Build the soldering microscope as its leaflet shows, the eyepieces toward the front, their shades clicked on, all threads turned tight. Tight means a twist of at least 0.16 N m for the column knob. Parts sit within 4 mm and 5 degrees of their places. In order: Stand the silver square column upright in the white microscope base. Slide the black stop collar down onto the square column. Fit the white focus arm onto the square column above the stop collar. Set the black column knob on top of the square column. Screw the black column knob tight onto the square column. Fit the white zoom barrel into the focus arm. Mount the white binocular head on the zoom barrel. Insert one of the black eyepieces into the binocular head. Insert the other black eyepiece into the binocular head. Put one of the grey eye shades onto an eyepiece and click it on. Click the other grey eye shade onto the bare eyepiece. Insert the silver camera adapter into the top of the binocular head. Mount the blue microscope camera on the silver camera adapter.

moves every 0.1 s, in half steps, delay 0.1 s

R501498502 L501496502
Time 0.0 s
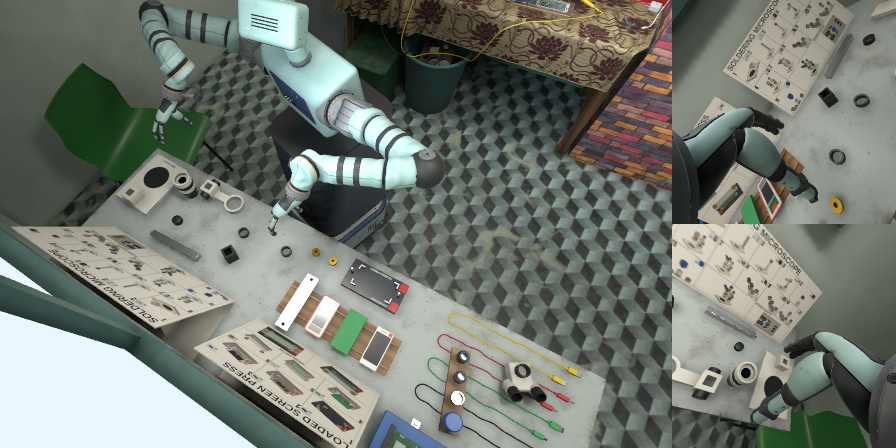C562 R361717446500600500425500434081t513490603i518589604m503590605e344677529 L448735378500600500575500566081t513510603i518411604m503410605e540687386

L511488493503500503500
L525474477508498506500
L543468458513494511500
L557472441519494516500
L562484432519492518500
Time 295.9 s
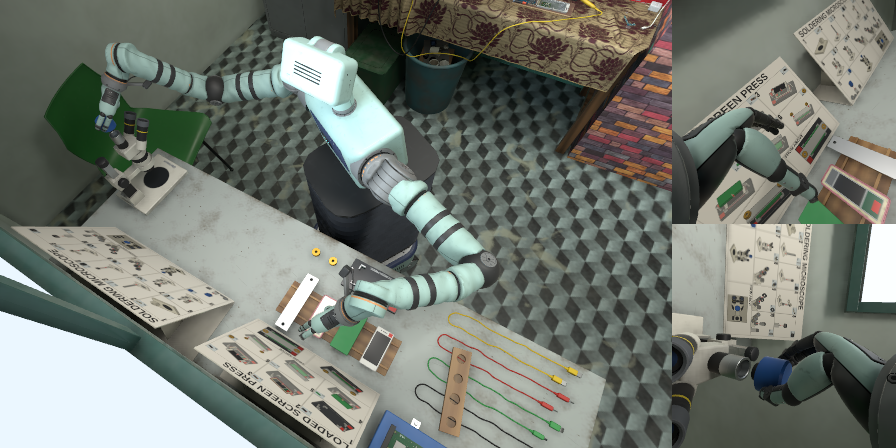C562 R311705447435576500497498400039t516513605i518565606m503564606e382722495 L474730306480595524581502558081t513510603i518411604m503410605e570710332

R504510501
hold
R502498501
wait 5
R503496503
hold
hold
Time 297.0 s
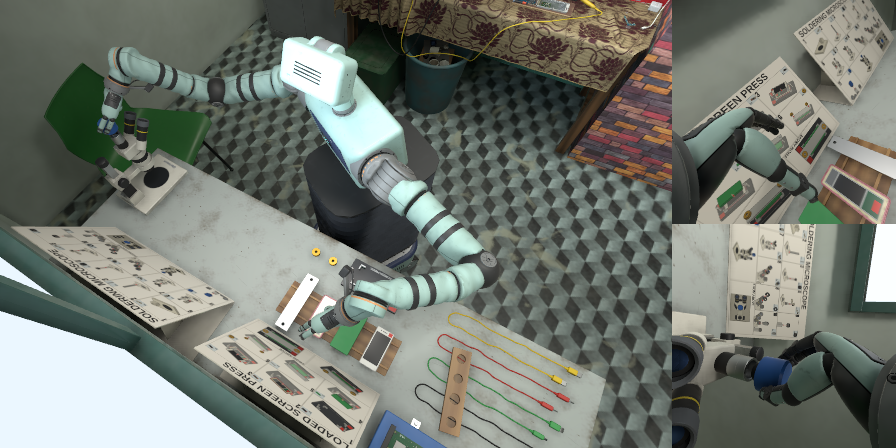C562 R311708448434576500497498400039t516513605i518565606m503564606e383724496 L474730306480595524581502558081t513510603i518411604m503410605e570710332

hold
R501500502499500498500
R501504502501500498500
R502508501
R502510501
R503510503
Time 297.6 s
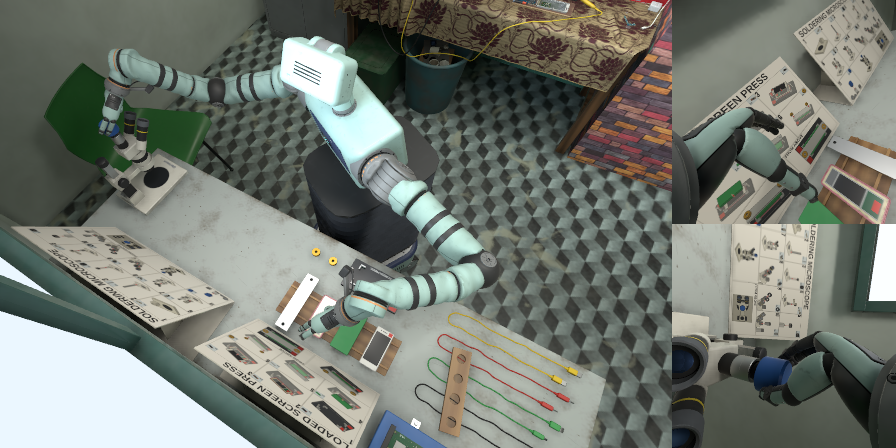C562 R311710447435576501497498400039t516513605i518565606m503564606e383724496 L474730306480595524581502558081t513510603i518411604m503410605e570710332

R503512503e502512493
R501510502
R501508502
R502502501
hold
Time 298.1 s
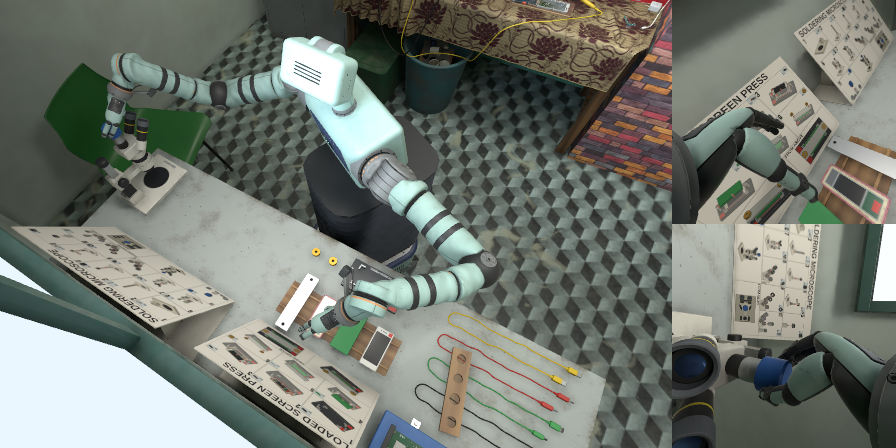C562 R311713447435576501497498400039t516513605i518565606m503564606e384727496 L474730306480595524581502558081t513510603i518411604m503410605e570710332

hold
Rt500513498i500492499m500494499
Rt500504500i500497500m500498500
R501496502t500499500i500501500m500501500
Rt500499500i500502500m500501500
R503494503t500499500i500502500m500502500
R507492504t500498500i500503500m500503500
R511486503t499495499i500506499m500507499
R515480502t498492499i500509499m500509499
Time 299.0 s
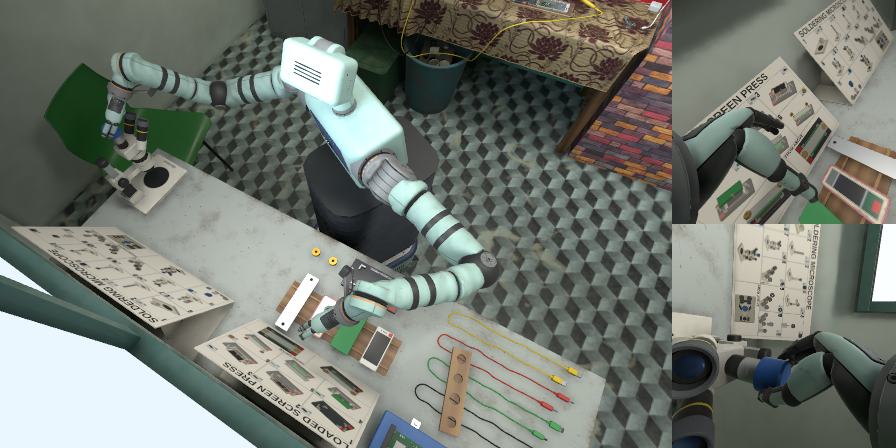C562 R311712447435576501497498400044t516510605i518567606m503566606e384727496 L474730306480595524581502558081t513510603i518411604m503410605e570710332

R519476501t498495499i500507499
R521472501t498497500i499503500m501503500
R522460498
R522442496t499500500
R511420493498502501500
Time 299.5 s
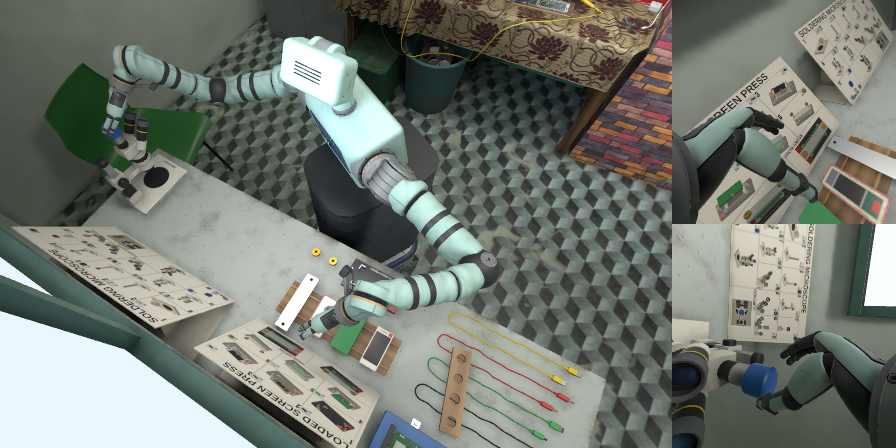C562 R317705447435576501497499400059t514504604i518575606m504575606e383724497 L474730306480595524581502558081t513510603i518411604m503410605e570710332

R501404489497504503500e487432468
R498404494495504505500t499500500e491432465
R498414499495504503500
R501432504
R504452507497502503500
